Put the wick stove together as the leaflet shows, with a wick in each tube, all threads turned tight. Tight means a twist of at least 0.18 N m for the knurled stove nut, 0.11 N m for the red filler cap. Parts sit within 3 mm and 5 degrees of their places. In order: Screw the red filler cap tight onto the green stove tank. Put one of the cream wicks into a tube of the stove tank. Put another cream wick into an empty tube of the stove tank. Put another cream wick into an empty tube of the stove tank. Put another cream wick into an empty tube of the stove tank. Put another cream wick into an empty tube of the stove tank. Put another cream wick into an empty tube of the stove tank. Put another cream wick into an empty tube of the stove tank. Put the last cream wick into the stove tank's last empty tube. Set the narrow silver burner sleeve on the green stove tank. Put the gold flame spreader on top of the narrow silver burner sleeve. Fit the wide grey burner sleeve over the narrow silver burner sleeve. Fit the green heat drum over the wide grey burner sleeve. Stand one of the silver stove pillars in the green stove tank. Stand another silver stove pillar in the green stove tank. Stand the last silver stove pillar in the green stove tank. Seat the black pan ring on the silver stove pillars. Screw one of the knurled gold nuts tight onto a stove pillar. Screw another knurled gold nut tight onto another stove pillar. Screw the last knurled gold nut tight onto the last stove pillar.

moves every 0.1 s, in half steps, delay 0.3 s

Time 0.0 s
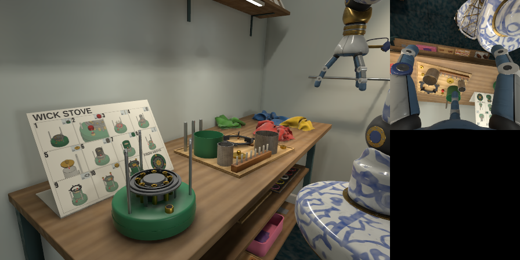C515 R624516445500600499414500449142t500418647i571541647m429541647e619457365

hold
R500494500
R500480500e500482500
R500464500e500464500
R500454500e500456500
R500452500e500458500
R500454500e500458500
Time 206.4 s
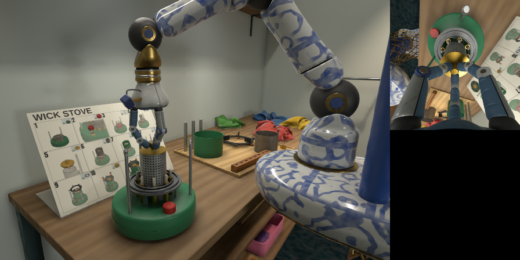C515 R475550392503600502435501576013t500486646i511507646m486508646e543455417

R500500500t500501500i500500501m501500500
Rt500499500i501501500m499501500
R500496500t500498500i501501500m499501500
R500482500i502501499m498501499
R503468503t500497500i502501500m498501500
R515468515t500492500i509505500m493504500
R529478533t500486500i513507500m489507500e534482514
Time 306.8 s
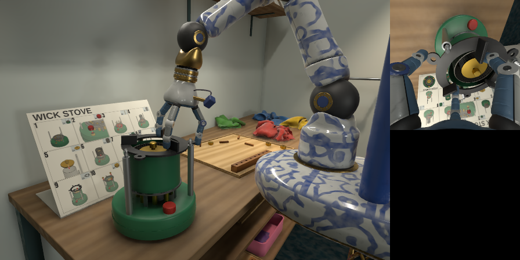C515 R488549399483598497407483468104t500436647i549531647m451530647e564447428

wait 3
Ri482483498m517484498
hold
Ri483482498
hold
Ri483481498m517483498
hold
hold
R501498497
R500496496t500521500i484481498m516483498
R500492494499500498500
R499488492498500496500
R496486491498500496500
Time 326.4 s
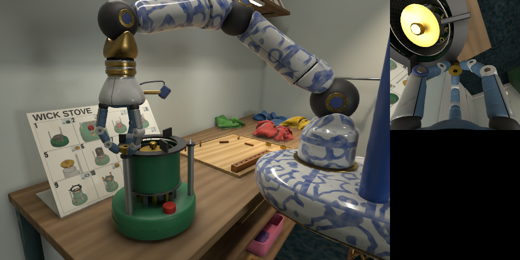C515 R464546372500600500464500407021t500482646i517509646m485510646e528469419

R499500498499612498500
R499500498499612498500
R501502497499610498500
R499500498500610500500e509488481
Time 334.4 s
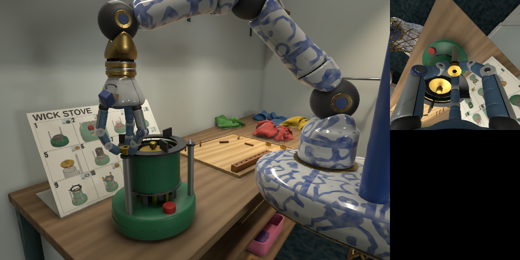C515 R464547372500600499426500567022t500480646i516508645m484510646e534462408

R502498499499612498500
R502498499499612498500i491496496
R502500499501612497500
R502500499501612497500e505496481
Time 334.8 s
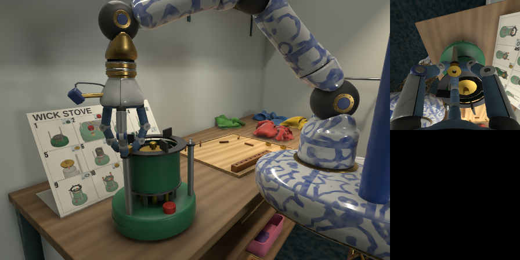C515 R464547372500600499502501600022t500480646i515509645m483509646e536460403

R502500499500604500500
R501498497500566500500
R501498497500524500500
Ri492495496m509493496
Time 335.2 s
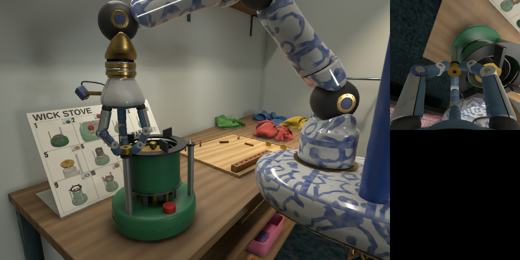C515 R464547372500600500575500566022t500480646i515509645m483509645e537459398

hold
Rt500506498i494496497m507495497
R499500498500490500500t500502499i498499499m502498499
R499500498500476500500t500499500i500501500m499500500
R501500497500442500500t500498500i501501500m499501500
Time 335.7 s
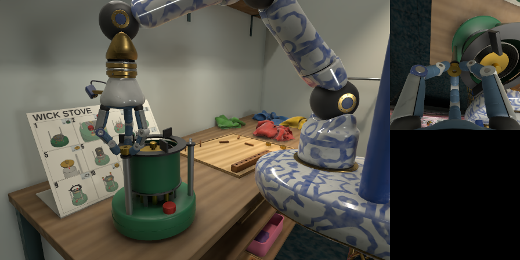C515 R464547372500600500582500557022t500480646i515509645m483509646e537459397

R499500498501410502500t500498500i501500500m499501500
R500500500501394502500
R500498500500390500500e489508526
R500500500500390500500
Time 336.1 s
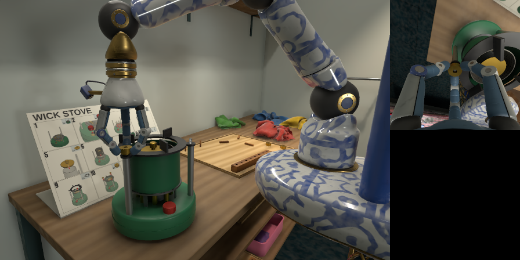C515 R464547372500600500560500580026t500479646i517512646m482510646e537459399

R500500500501390502500i499498499
R502498499501390502500
R502498499501390502500i500499500
R500500500500390500500m500500499e488512529
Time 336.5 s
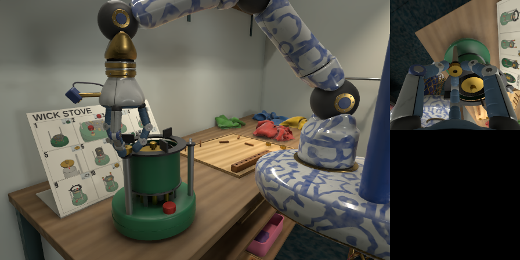C515 R464547372500600500482500598027t500478646i518511646m481510646e535461404

R500500500500390500500i499500500
R499500503500390500500
R500500500501390502500
R500500500501390502500
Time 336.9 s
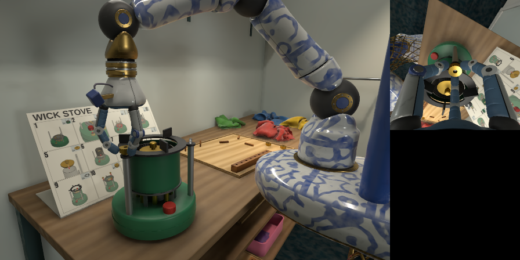C515 R464547372500600500415500553027t500478646i518510646m480511646e533463410

R501500502500390500500e488518527
R501498502500390500500i501500500
R500500500501390502500
R502500499501390502500i501500500
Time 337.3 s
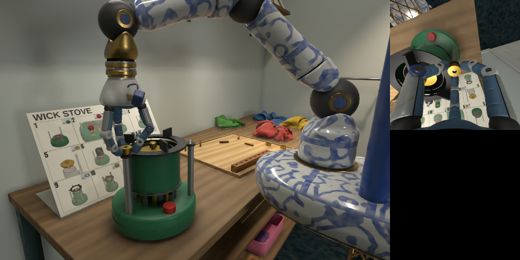C515 R464547372500600500404500473027t500478646i517511646m481510645e531466415

R500500500500390500500e487524525
R500500500500390500500m500500501
R500500500501390502500t500499501i502501501m499501501
R500498500501392502500e487524521
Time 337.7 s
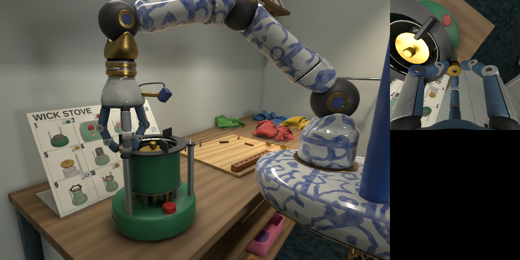C515 R464547372500600500455500411027t500478646i518511646m481510645e528470419

R501498502501390502500
R499500503501390502500t500499500
R502500499501390502500i501500500
R502500499500390500500m499501500e487528516
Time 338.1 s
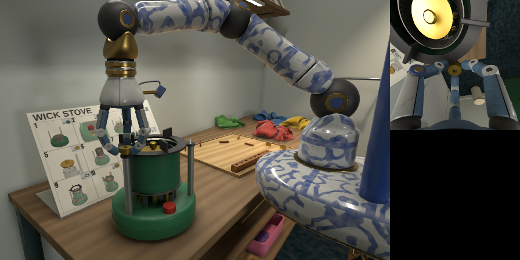C515 R464546371500600500536500407030t500477646i519512646m480511646e525475424

R501500502500390500500
R499500503501392502500
R500500500499392503500
R502500499499390503500e488528514
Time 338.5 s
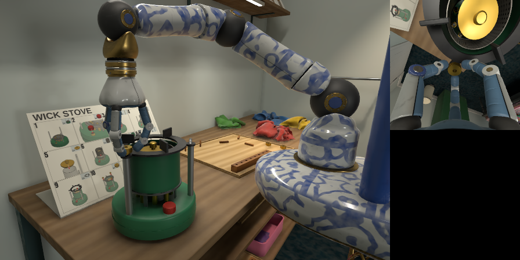C515 R464547372501600500593499464031t500476646i520512647m480512646e523480427

R500500500501398502500
R500500500501436502500
R500500500500478500500
hold
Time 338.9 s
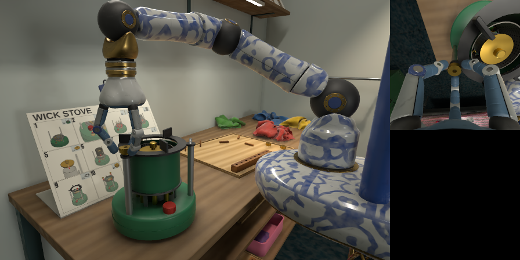C515 R464547372500600500590500544032t500476646i520512647m479512646e521485430

hold
R502500499500506500500t500502500i498499500m501499500
R502498499500516500500t500504500i496498500m503498500
R500498500500542500500t500504500i496498500
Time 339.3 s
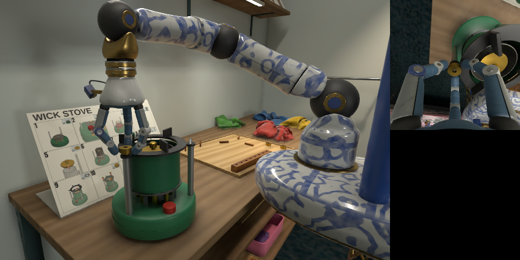C515 R464547372500600500580500560032t500476646i520512647m479512646e520486430

R500500500500568500500t500504500i496498500m503498500e505488496
R501500502499590498500t500501500i499499500m501500500
R501498502499606498500t500504498i494497497m505497498
R500498500499610498500t500508496i490495494m509495495e511476489
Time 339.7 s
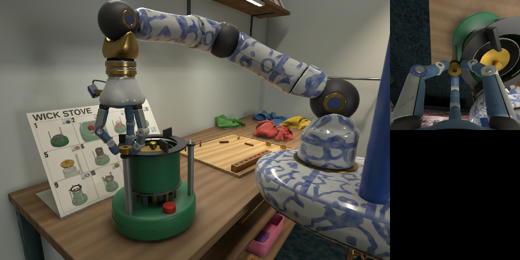C515 R464547372500600500592500540026t500479647i517510647m481511646e521484429

R502500499499612498500t500510496i488494494m511492494
R500500500501612497500t500509496
R500498500502612499500e510478483
R500498500500614500500m509491495
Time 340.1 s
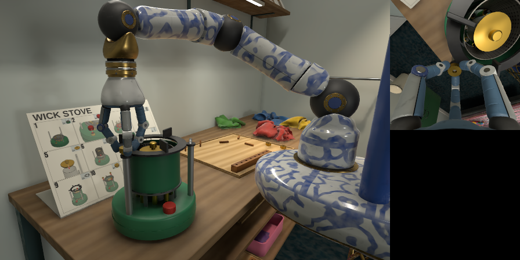C515 R464547372500600500593500464022t500481646i516508646m483511646e524479427

R500498500499614498500i489496495
R500498500499612498500
R498498501499612498500e510480483
R498498501499612498500
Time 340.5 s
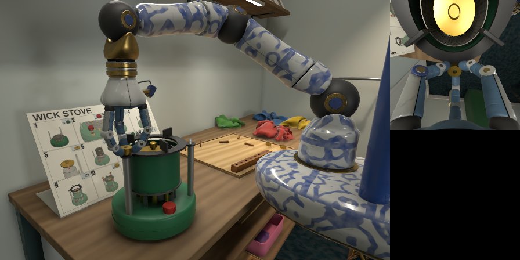C515 R464547372500600500534500406022t500481646i516508646m483511646e526473423

R498500501499614498500
R498500501500614500500
R498498501500612500500e511484480
R499498503499612498500
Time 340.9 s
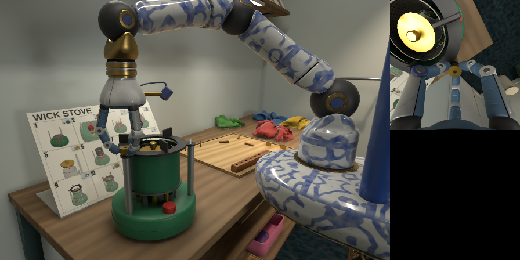C515 R464547372500600500452500412022t500481646i516508646m483511646e529469418

R499500503499614498500i489497495m509490495
R501500502499612498500
R501500502499612498500
R501500502499612498500
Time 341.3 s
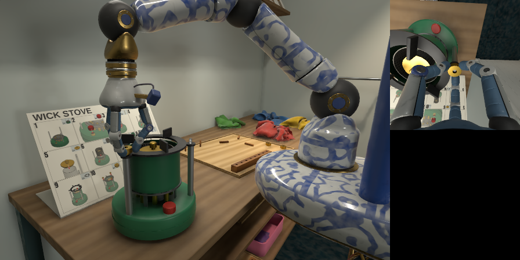C515 R464547372500600500402500479022t500481646i516508646m483511646e531465413

R501500502501612497500e509490479
R503500501501614497500
R503500501499612498500
R503500501500612500500
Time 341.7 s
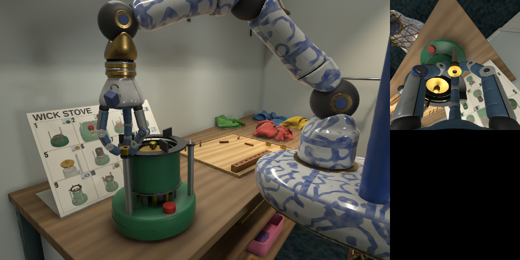C515 R464547372500600500420500560022t500481646i515509646m483510646e533462408

R503500501500612500500
R504500500499612498500e507494482
R504500498499612498500
R504500498499612498500
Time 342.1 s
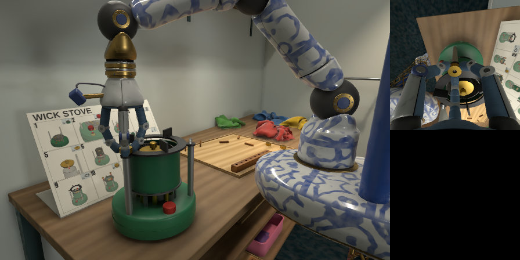C515 R463547372500600500492500600022t500481646i515509646m483510646e536460402

R504500498499604498500
R503500497501566497500
R503500497502524499500
Ri490495495m510492494
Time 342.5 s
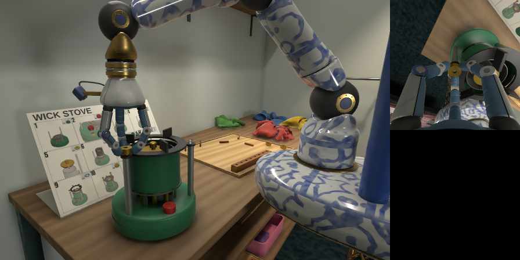C515 R464547372500600500569501572022t500481646i515509646m483510646e537459398

hold
Rt500506498i493496497m508494496
R501500497500490500500t500502499i497499499m502498499
R501500497500476500500t500499500i500501500m499500500
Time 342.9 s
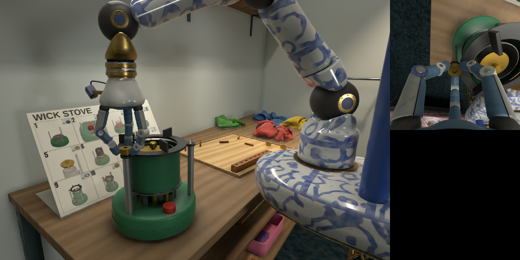C515 R464547372500600500582500557022t500481646i515509646m483510646e537459397

R501502497500442500500t500499500i501501500m499501500
R501502497500408500500t500498500i501500500m498501500
R500500500500392500500t500498500i501500499e490508528
R500500500500388500500i501499499
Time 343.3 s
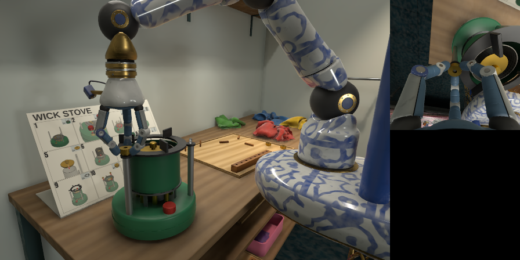C515 R464547372500600500574500567024t500480646i516511646m482510646e537459398

R500500500500390500500
R502500499500390500500
R502500499500392500500
R501500502500390500500
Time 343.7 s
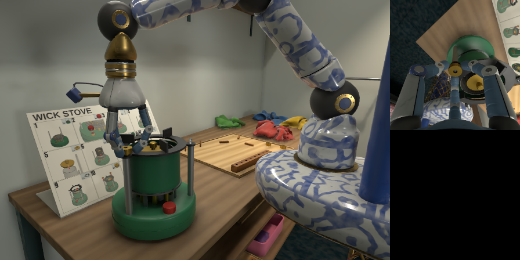C515 R464547372500600500503500600028t500478646i518511646m480511646e535461403

R501500502501390502500e490510528
R500498500499390503500i501501500
R500500500500390500500t500499500m500501500
R500500500500390500500
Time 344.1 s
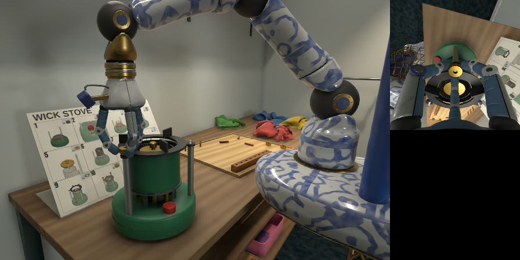C515 R464547372500600501428500569028t500478646i518511646m480511646e533463408

R500500500501390502500i502500501m499501501
R501500502501390502500
R501498502500390500500i501500501e486518528
R500500500500390500500t500499500
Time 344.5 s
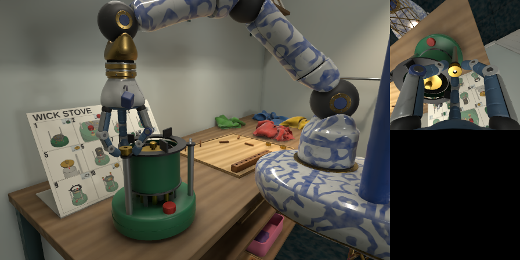C515 R464547371500600500400500493030t500477646i519512646m480511646e531465413

R500500500501392502500
R500500500501392502500
R501500502501390502500e487524525
R501500502501390502500
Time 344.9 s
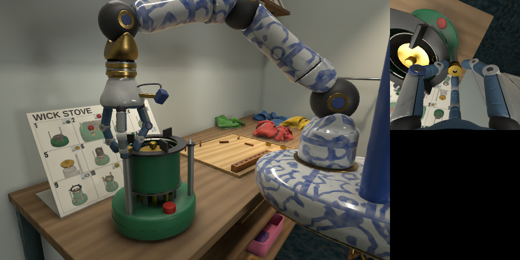C515 R464547372500600500438500422032t500477646i521512647m479512647e529469418

R501500502501390502500
R502500499500390500500
R500500500501390502500e484528520
R500500500501390502500
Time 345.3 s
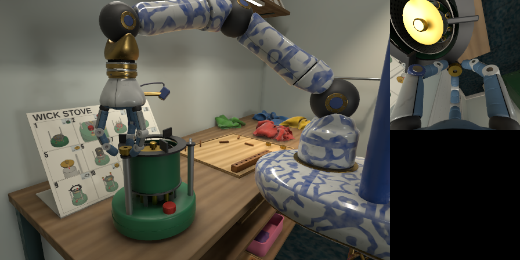C515 R464547372499600500516500401032t500476646i521512647m479512647e526473423

R501500502501390502500
R501500502501390502500
R500500500501390502500e487528514
R500500500501390502500
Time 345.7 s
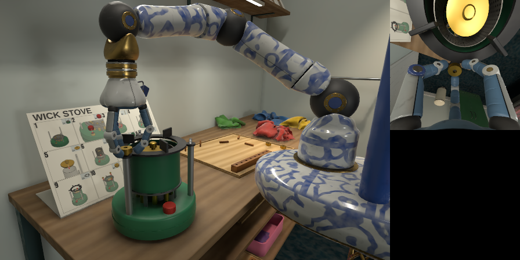C515 R464547372500600500583500445032t500476646i521512647m479512647e524479427

R500500500501390502500
R500500500500398500500
R500498500500436500500e493518505
R500500500500478500500
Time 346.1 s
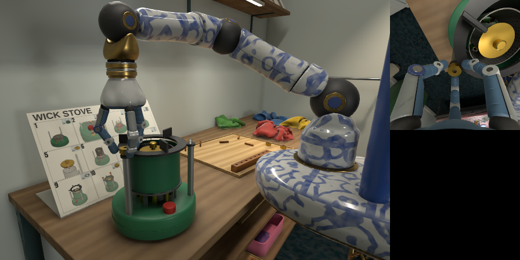C515 R464547372500600500597500525032t500476646i521512647m479512647e521484430

R503500501500496500500
R500500500
hold
R500498500500502500500t500502501i497498500m503498500
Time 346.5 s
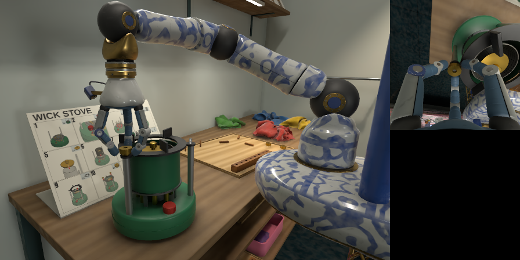C515 R464547372501600500580500560032t500476646i521512647m479512647e520486430

R500498500500506500500t500504501i495497500m505497500
R500498500500516500500t500504500
R500500500500542500500t500502499i497499499m503499499
R501500502500568500500t500505498i494497497m507496497
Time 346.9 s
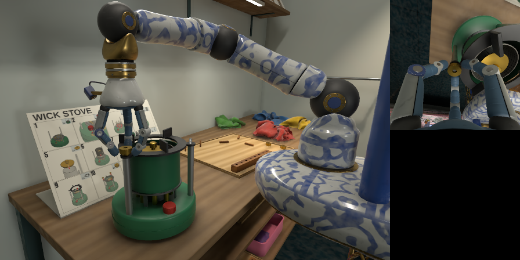C515 R464547372501600500580500559030t500477647i519511647m480511647e520486430

R500498500500590500500t500508497i490495495m510493495e508482494
R500498500500606500500t500510496i488493494m512490493
R498498501499612498500
R498498501501612497500m511489493e511476485
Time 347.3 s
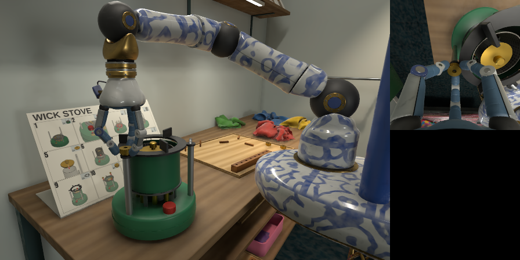C515 R464547372500600500597500525023t500480646i516509646m484511647e522483429

R498498501501612497500i489495494
R498498501499612498500
R498498501500614500500e511478485
R498498501500614500500
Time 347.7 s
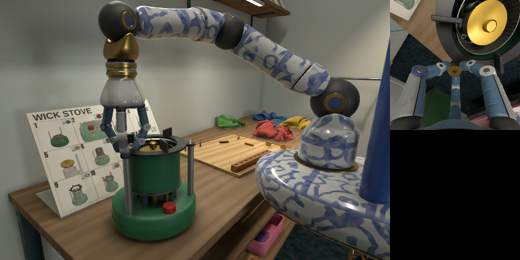C515 R464547372500600500584500445021t500481646i515509646m484511646e524478426

R498498501499614498500
R498498501499612498500
R498498501499612498500e511480480
R499498503499612498500i488495495m510489494
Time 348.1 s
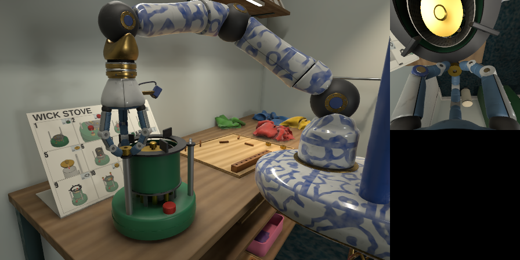C515 R464547372500600500513500401021t500481646i516509646m485511646e527472422

R499498503499614498500
R499498503500614500500
R499498503500612500500e511484480
R501498502499612498500
